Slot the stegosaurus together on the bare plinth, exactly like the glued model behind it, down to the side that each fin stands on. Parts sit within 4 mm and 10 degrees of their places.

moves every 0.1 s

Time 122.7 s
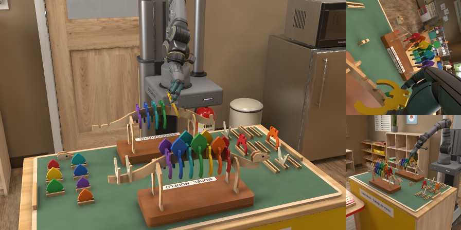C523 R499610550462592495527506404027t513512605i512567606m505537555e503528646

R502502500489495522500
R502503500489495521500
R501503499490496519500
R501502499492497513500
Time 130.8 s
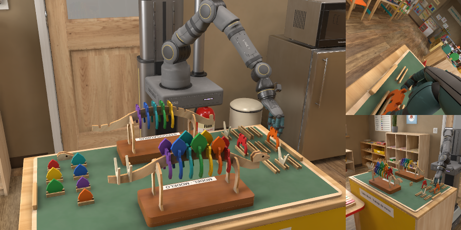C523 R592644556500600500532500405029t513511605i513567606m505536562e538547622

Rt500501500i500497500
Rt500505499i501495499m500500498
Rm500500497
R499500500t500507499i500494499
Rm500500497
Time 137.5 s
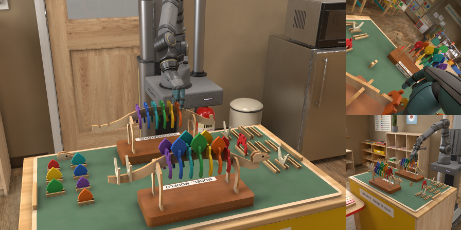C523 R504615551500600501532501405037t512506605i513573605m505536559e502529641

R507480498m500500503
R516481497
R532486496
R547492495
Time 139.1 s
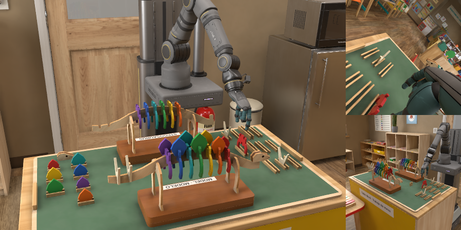C523 R561634546500600501532501405037t513505605i513573605m505536562e523538624

R504523499
hold
hold
hold
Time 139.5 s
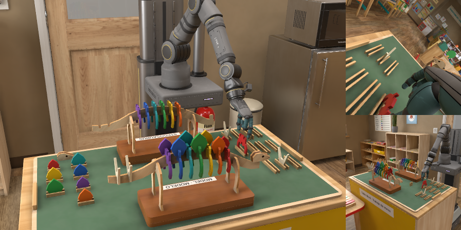C523 R562640546500600500532500405037t513505605i513573605m505536562e527541622

hold
R499500500
R499501500
R499506500
R499512500t500501500i500498500
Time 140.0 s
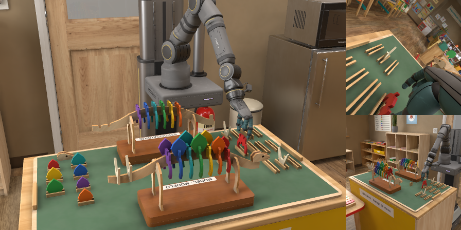C523 R562641546500600500532500405037t513505605i513573605m505536562e527541622

R499516499t500504500i500496500
R500515499i500496500
R500511500i500496500
Rt500503500i500495500
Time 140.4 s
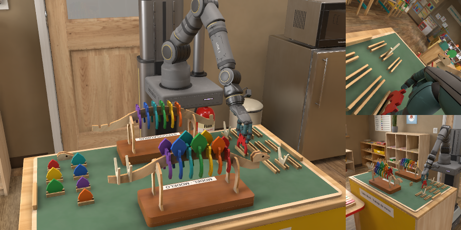C523 R562646546500600500532500405031t513509605i513568605m505536562e530543620

R499502500t500503500i500495500
Rt500504500i500495500
Rt500501500i500498500
Rt500505499i500495499m500500499
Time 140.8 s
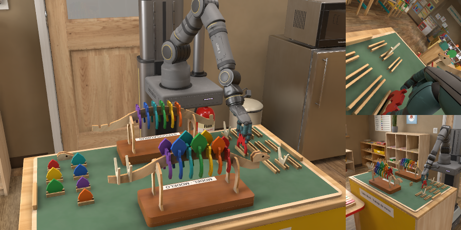C523 R562646546500600500532500405029t513510605i513566606m505536562e530543620

Rm500500497
Rt500506499i501494499
Rm500500497
R499500500t500506500m500500497
hold
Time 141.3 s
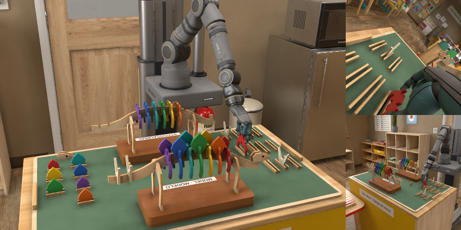C523 R562646546500600500532500405028t513510604i513565605m505536558e530543620

hold
R499493500
R499484500
R497471500
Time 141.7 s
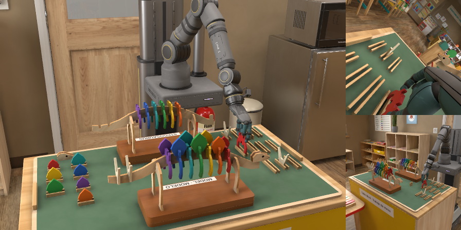C523 R562645546500600500532500405028t513510604i513565605m505536557e529543621

R494460500
R488449501
R480441502
R472439504
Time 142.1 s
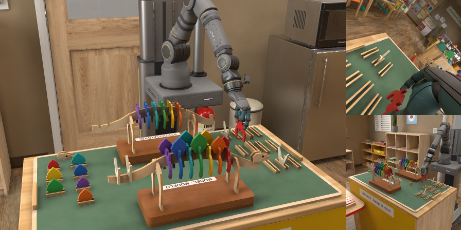C523 R559630546500600500532500405028t513510604i513565605m505536557e520536626

R465440506
R458445507
R451451508
R444461509
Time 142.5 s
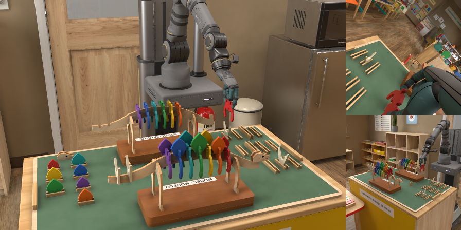C523 R547612548500600500532500405028t513510604i513565605m505536557e509530637

R439471510
R435484510
R434496510
R437510509
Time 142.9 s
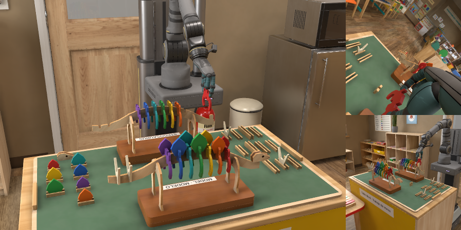C523 R527605551500600500532500405028t513510604i513565605m505536557e504528646

R444522509
R459527506
R473527504
R486519501
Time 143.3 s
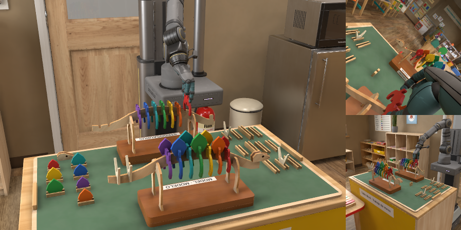C523 R512612553500600500532500405028t513510604i513565605m505536557e502528646

hold
hold
R499501500
Rt502506500i500494500m500501499
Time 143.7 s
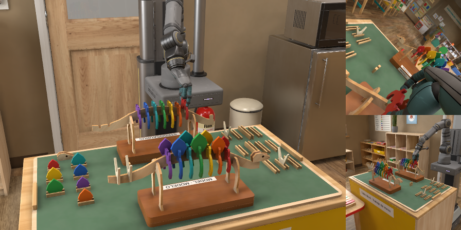C523 R510615553500600500532500405028t513510604i513565605m505536557e502528644

hold
R500502499
R501504499500501501500
R502507499
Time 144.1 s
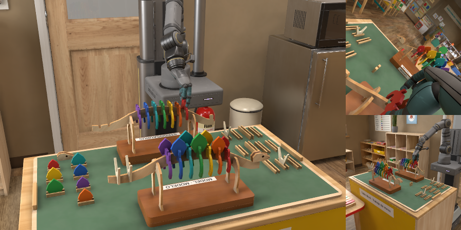C523 R510616553500600500532500405028t514510605i513565606m505537556e502528644

R502509499t499506499
R501510499
R500510499
R500509500
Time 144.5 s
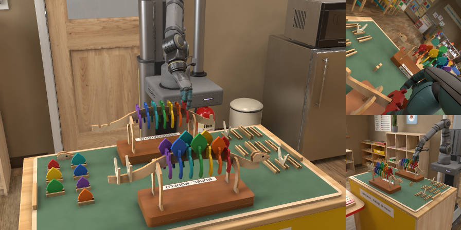C523 R511618553499600500531500405028t513510604i513565606m505537556e503529642

R500508500
R500506500
hold
hold
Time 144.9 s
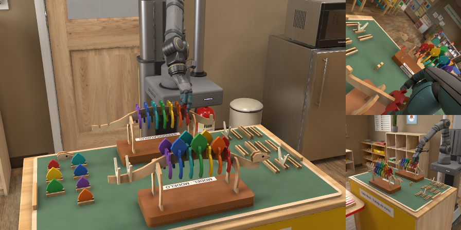C523 R511621553499600500531500405028t513511604i513565606m505537556e503529641

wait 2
Rt500503500i500497500
Rt500499500i500499500
Ri500501500
Rt500498500i500502500
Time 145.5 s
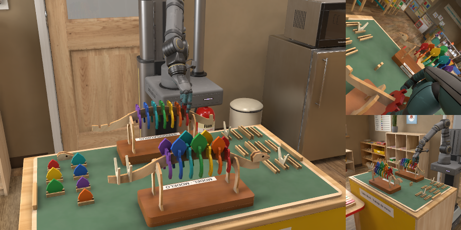C523 R511621553499600500531500405030t513509604i512566606m505537556e503529641

Rt500498500i500502500
R499499500t500497500i500503500
R500495500t500496500i500506500m500499502
R500489500t500498500m500499504
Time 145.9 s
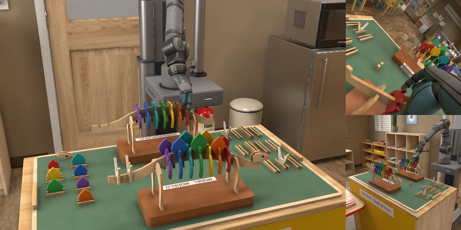C523 R511620553499600500531500405035t513506604i512570606m505537556e503529642

R500483499m500500505
R500479499t500497500i501504499m500500504
R507479496t500494500i501506499
R517480493i500505500
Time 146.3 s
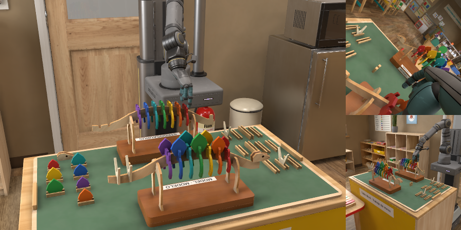C523 R511615553499600500531500405041t513503604i513576605m505536561e503528645

R534482486t500497500m500500501
R548484480
R560488476
R566493474
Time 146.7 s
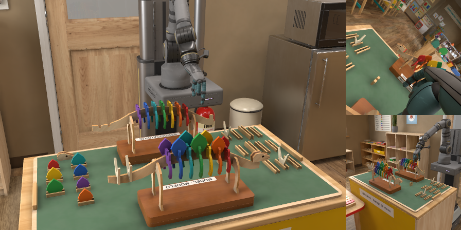C523 R524610548499600500531501405045t513500604i513579606m505536562e504529642

R569498473
R569502473500500499500
R569506473
R569510473
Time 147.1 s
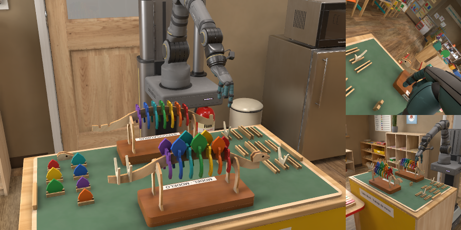C523 R546609540499600501531501405045t513500604i513579606m505536562e511532631

R568514473499499499500
R567519474
R565524475
R562530476
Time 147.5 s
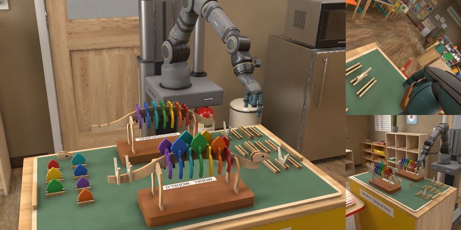C523 R568615532499600500532501405045t513500604i513579606m505536562e522540620

R558537477
R553544479
R545551482
R536555485
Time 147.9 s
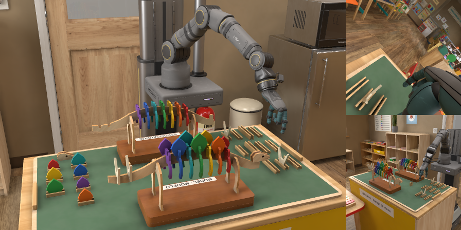C523 R584625526499600500532501405045t513500604i513579606m505536562e535554611

R523550490
R513541494
R505526497
R501513499500500499500
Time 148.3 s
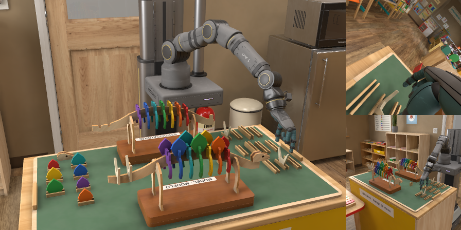C523 R592642523499600500532500405045t513500604i513579606m505536562e540565607

hold
hold
hold
hold
hold
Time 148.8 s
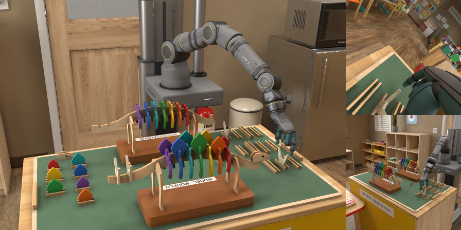C523 R592643523500600500532500405045t513500604i513579606m505536562e540566607

R499506500
R499513499500499500500t500503500i500498500
R499517499t500505500i500496500
R499516499t500505500i500496500
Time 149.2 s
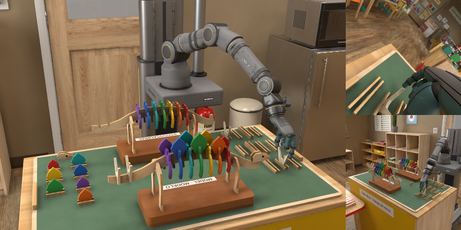C523 R592647523500600500533500406041t513503604i513576606m505536562e541567606

R499511500t500505500i500496500
Rt500504500i500496500
Rt500504500i500496500
Rt500504500i500496500
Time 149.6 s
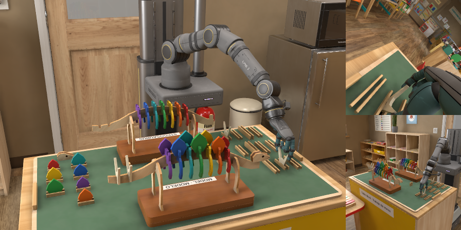C523 R592649523500600500533500406033t513508604i513571606m505536562e541569606

Rt500504500i500496500
Rt500499500i500500499
Rt500504500i500496500m500500499
Rt500505500i500495500m500500497
Rt500507500i500494500
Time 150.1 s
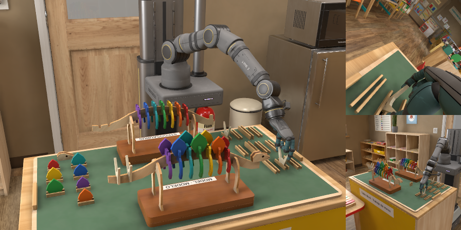C523 R592649523500600500533500406032t513509604i513570605m505537561e541569606

Rm500500497
R499496500m500500497
R499489500
R495481500m500500498
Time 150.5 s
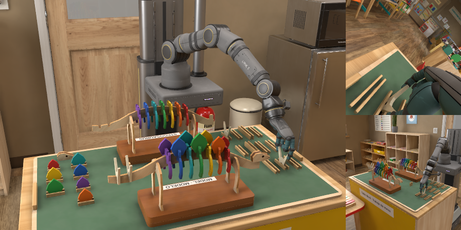C523 R592648523500600500533500406031t513510605i512569605m505537557e541568606

R489474500
R477466501
R463459502
R451454503
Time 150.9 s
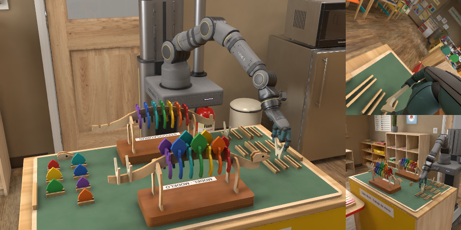C523 R586639523500600500533500406031t513510605i512569605m505537556e537560607

R443453504
R439455504
R436457504
R434460504
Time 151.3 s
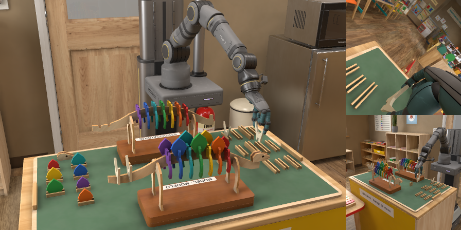C523 R571626524500600500533500406031t513510605i512569605m505537556e524547612

R432463504
R431466504
R430469504
R429472504
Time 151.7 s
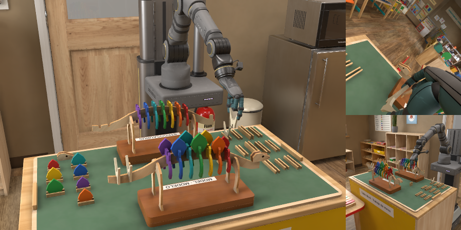C523 R546613525500600500533500406031t513510605i512569605m505537556e511539618

R428474504
R427477504
R427480504
R426483504
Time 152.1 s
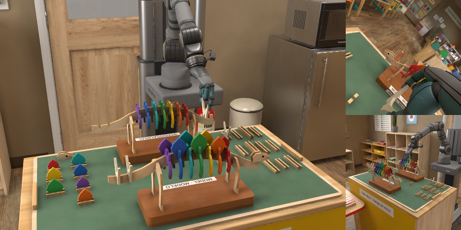C523 R526606526500600500533500406031t513510605i512569605m505537556e502535623

R425486504
R424489504
R424492504
R424496504
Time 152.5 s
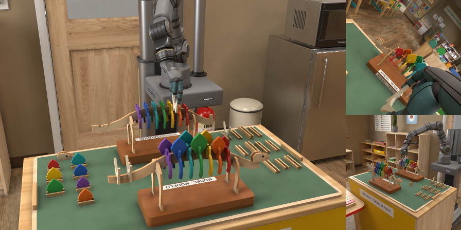C523 R499601527500600500533500406031t513510605i512569605m505537556e495534626

R424500504
R424503504500501501500
R424507504
R424511504
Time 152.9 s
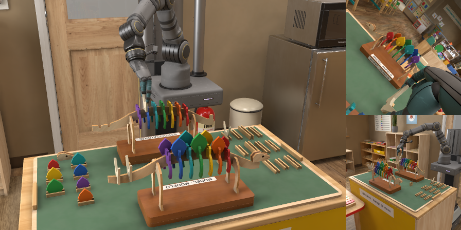C523 R475602528500600500533500405031t513510605i512569605m505537556e487537624

R425516504
R428520504
R431525504
R441527504
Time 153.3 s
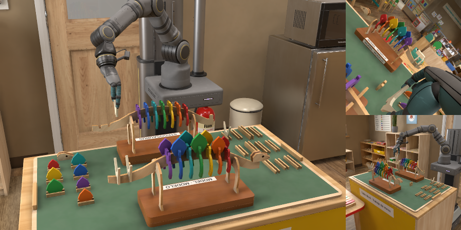C523 R452608529500600500532500405031t513510605i512569605m505537556e477543620

R455527503
R471522502
hold
R494506500
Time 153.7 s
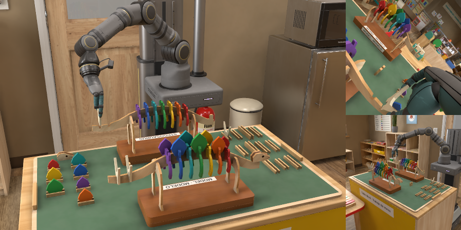C523 R440615529500600500532500405031t513510605i512569605m505537556e470549617

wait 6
R501499500
hold
hold
R501500499
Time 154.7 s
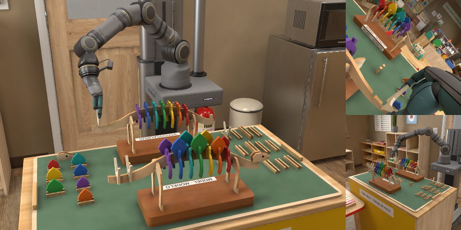C523 R440615529499600500532500405031t513510605i512569605m505537556e470549617

hold
hold
R501503500501500499500
R501505501502499499500
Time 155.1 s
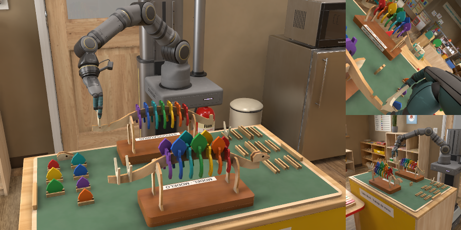C523 R440616529500600500532500405031t513510605i512569605m505537556e470550617

R501508501
R501509500
R501509500
R500509500
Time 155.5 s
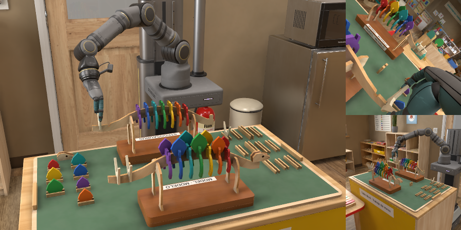C523 R440619530500600502533502406031t513510605i512569605m505537556e469551616

R500508500
R500507500
hold
hold
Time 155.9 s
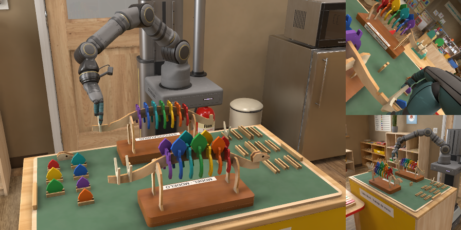C523 R440621530500600502533502406031t513510605i512569605m505537556e469551616

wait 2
R500500500500500499500t500503500i501497500
Rt500499500i500500501
Ri500501500
R501500500500500500500t500498500i500501500
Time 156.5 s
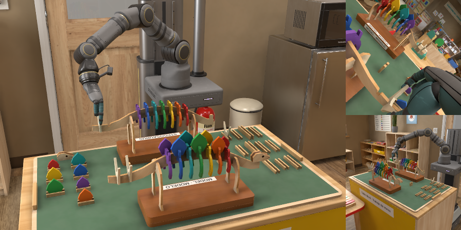C523 R440621530501600502533501406033t513509605i513571606m505537556e469552616

Rt500498500i500502500
Rt500497500i500503500
Rt500493500i500507500m500500502
R500498499t500493500m500500504
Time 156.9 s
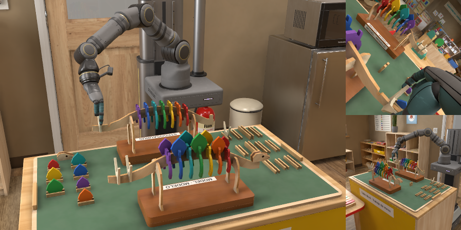C523 R440621530501600502533501406038t512505605i513575606m505537557e469551616

R500494499m500500505
R500488500
R500482500m500500502
R502478500
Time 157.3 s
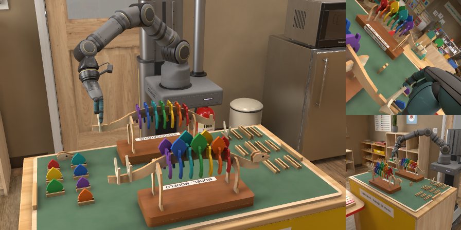C523 R440618530501600502533501406045t513500605i513578606m505536562e469551616

R508478500
R519478502
R536480504
R551481507
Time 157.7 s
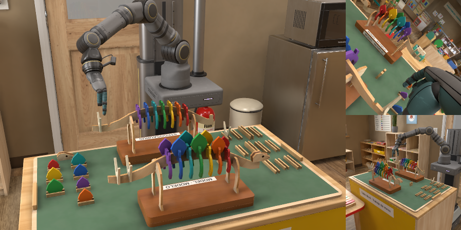C523 R445611530501600502533501406045t513500605i513578606m505536562e473547618

R563484509
R569487511
R572491513500500500500
R573494515
